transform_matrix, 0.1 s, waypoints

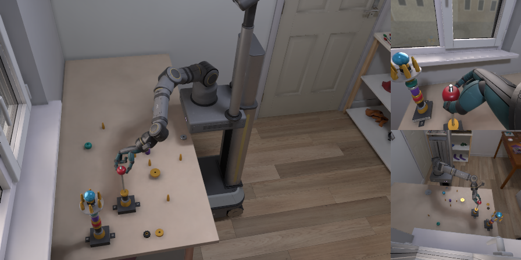R 521 500 262, 36 60 -71, 86 -51 0, 20, tips 13 16 104, 13 60 105, 6 38 52. Base. Camera 477 1490 1453, -18 -69 -70, -98 20 5
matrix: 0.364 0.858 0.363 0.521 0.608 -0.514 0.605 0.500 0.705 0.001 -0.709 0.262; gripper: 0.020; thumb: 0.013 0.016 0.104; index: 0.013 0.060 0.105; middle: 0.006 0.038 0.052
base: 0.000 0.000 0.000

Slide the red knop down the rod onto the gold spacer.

matrix: 0.360 0.862 0.358 0.520 0.612 -0.507 0.607 0.499 0.705 0.001 -0.710 0.261; gripper: 0.006; thumb: 0.014 0.028 0.102; index: 0.014 0.048 0.103; middle: 0.006 0.038 0.053
base: 0.000 -0.001 0.000
